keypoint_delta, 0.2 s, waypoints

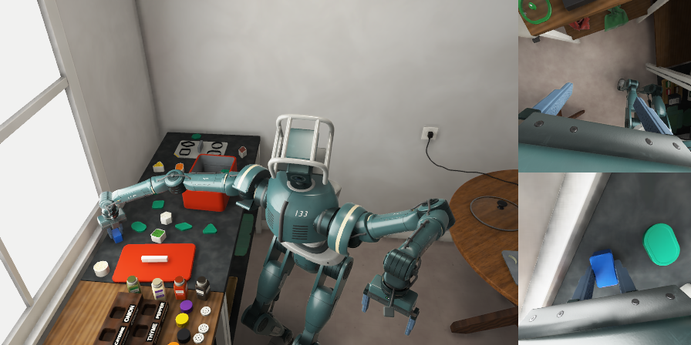R -673 1315 1390, -7 99 10, 82 0 57, 35. L 318 983 694, 0 100 0, -80 0 60, 110. Base. Camera 1351, -1 58 81, 100 2 0

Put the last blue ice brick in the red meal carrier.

R508468495529500518470500480 L500500500 B500500500
